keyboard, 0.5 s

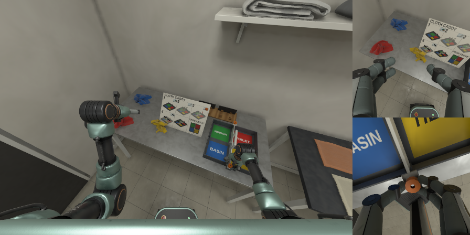R 369 823 285, 0 100 0, 77 0 -64, 19, tips 0 -17 145, 12 20 147, -12 18 146. L -239 428 414, 0 72 69, 100 0 0, 59, tips 0 39 146, 12 -38 147, -12 -38 147. Base. Head 0 49. Camera 1700, 0 75 66, 100 0 0

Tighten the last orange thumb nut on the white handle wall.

R> e28 x11 L> a1
